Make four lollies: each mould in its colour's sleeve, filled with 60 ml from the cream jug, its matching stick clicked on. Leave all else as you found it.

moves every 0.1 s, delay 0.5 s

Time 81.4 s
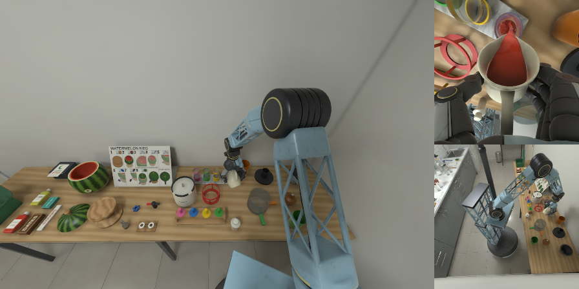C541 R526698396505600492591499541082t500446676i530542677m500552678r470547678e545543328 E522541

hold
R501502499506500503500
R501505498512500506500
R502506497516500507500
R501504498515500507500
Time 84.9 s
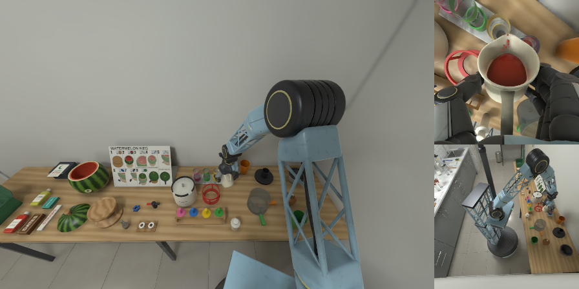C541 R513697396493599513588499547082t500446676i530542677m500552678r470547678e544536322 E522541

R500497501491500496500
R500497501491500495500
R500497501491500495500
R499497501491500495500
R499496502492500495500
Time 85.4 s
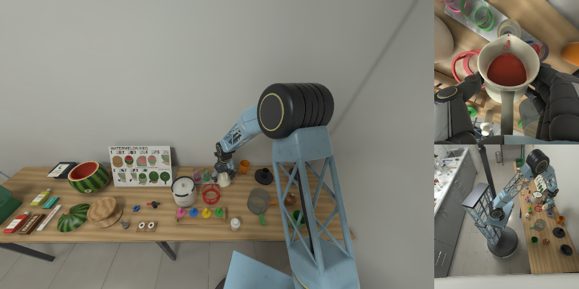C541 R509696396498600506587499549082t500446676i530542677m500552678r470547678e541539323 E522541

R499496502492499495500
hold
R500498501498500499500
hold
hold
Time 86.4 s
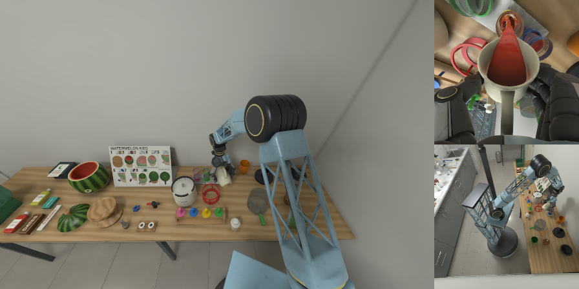C541 R509695396510598483587499549082t500446676i530542677m500552678r470547678e536548331 E522541

hold
hold
hold
hold
hold
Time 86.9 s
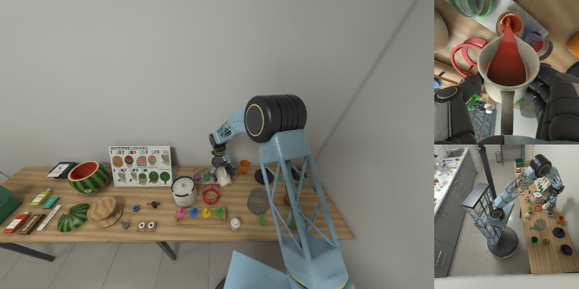C541 R509695396510598483587499549082t500446676i530542677m500552678r470547678e536548331 E522541

hold
hold
R501500498506500503500
R502502497512500506500
R503501495515500508500
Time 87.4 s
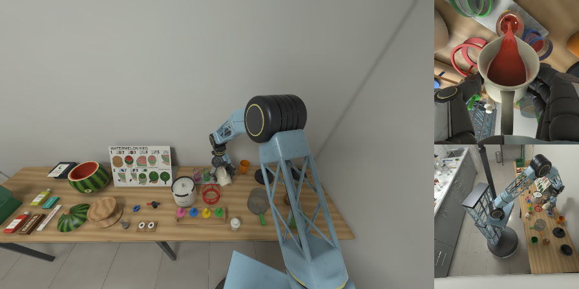C541 R509695396510598483587499549082t500446676i530542677m500552678r470547678e536548331 E522541

R502500496514500508500
R500500498509500506500
hold
hold
hold
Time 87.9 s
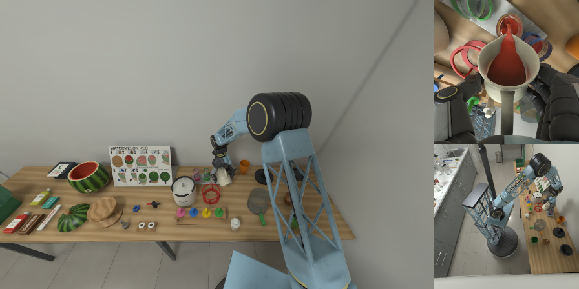C541 R509696396506599491587499549082t500446676i530542677m500552678r470547678e537544328 E522541

hold
hold
hold
hold
hold
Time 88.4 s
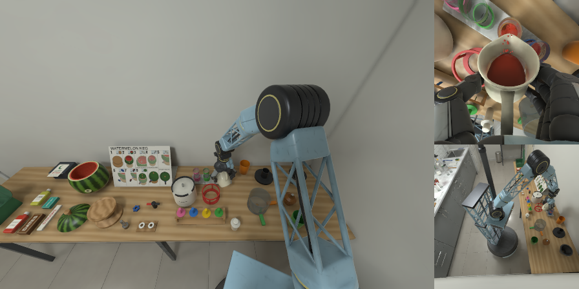C541 R509696396498600504587500549082t500446676i530542677m500552678r470547678e541539324 E522541

hold
hold
hold
hold
hold
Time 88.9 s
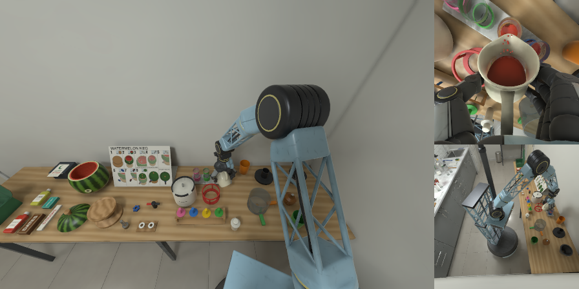C541 R509696396498600504587500549082t500446676i530542677m500552678r470547678e541539324 E522541

hold
hold
hold
hold
hold
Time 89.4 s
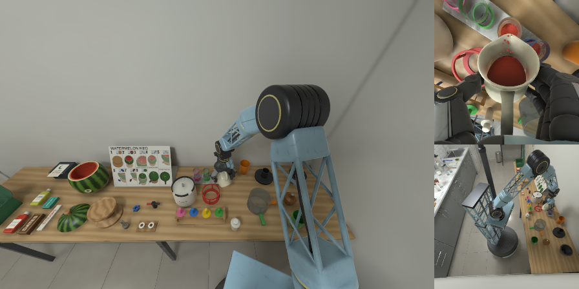C541 R509696396498600504587500549082t500446676i530542677m500552678r470547678e541539324 E522541

hold
hold
hold
hold
hold
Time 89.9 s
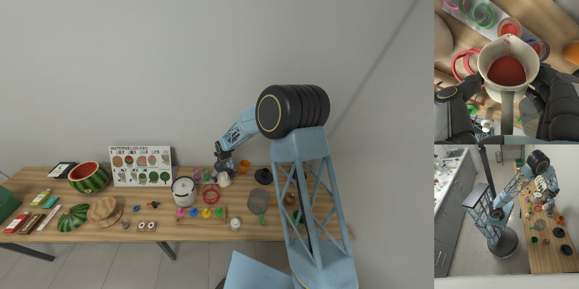C541 R509696396498600504587500549082t500446676i530542677m500552678r470547678e541539324 E522541

hold
R497496500500499500500
R492494501500498500500
R483492501500497500500
R476492502500497500500
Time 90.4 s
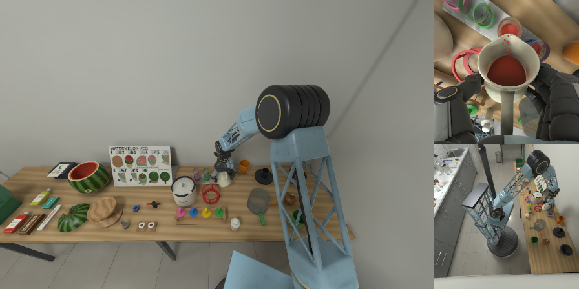C541 R509696396498600504587500549082t500446676i530542677m500552678r470547678e541539324 E522541

R472494502500496500500
R472497502500496500500
R478499501500496500500
R485500500
R493499501497499498500
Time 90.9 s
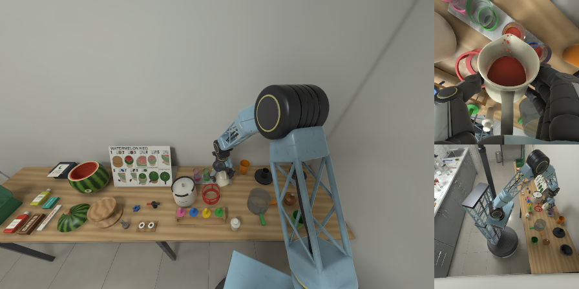C541 R506695396498600504586500551082t500446676i530542677m500552678r470547678e539539324 E522541

R498498501494500496500
R499499501492500494500
R500500501491500494500
R499501502491500494500
R500501503491500494500
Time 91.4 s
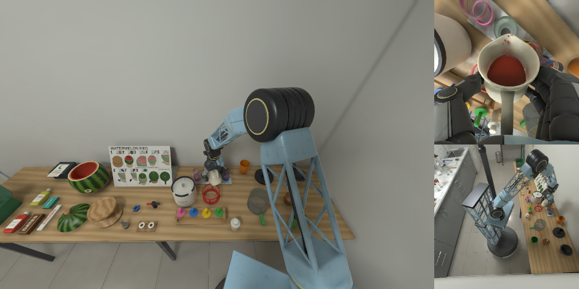C541 R494694397498600504583499556082t500446676i530542677m500552678r470547678e534541324 E522541

R499500502492500494500
R498498502492500494500
R498496503492500494500
R498496503492500495500
R499496502495500497500
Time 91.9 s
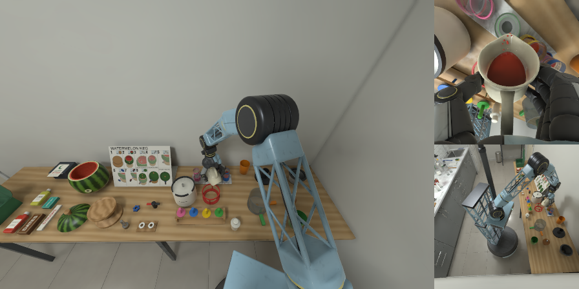C541 R493694397507599490583499556082t500446676i530542677m500552678r470547678e529548329 E522541

hold
hold
hold
hold
hold
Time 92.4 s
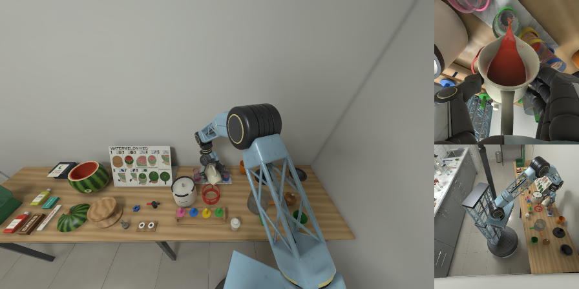C541 R492694398517596476583499556082t500446676i530542677m500552678r470547678e524557334 E522541

hold
hold
hold
hold
hold
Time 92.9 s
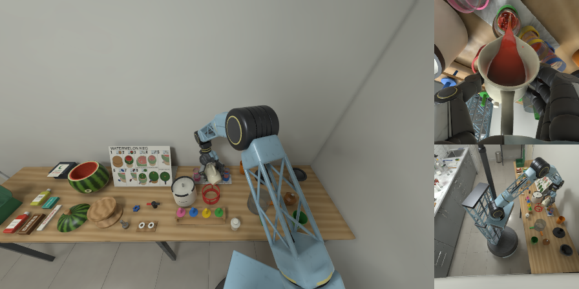C541 R492693398518595475583499556082t500446676i530542677m500552678r470547678e524558335 E522541

hold
hold
hold
hold
hold
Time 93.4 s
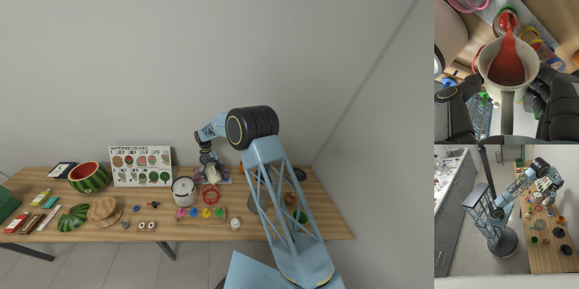C541 R492693398518595475583499556082t500446676i530542677m500552678r470547678e524558335 E522541

R501501498505500503500
R503503496511500507500
R504500494514500510500
R504496495513500510500
R502496498509500506500
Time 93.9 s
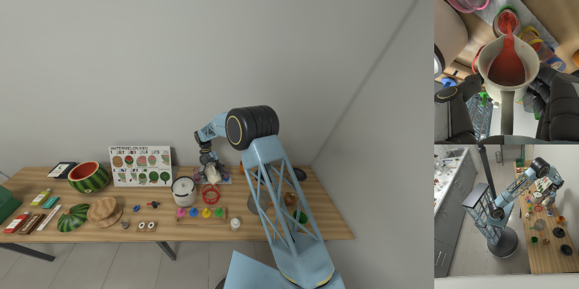C541 R492693398518595475583499556082t500446676i530542677m500552678r470547678e524558335 E522541

R500497499
hold
hold
hold
hold
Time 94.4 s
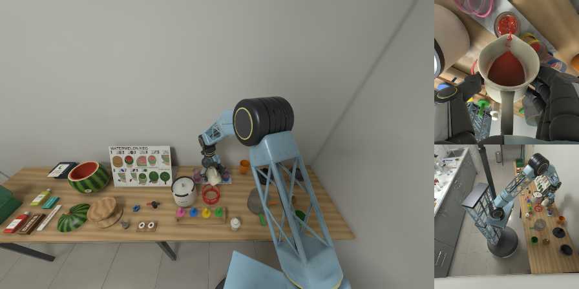C541 R493694397507599491583500556082t500446676i530542677m500552678r470547678e529548329 E522541

hold
hold
hold
hold
hold
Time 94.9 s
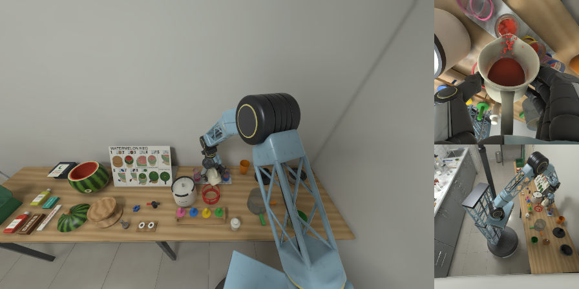C541 R493694397505600494583499556082t500446676i530542677m500552678r470547678e530546327 E522541

hold
hold
hold
hold
hold
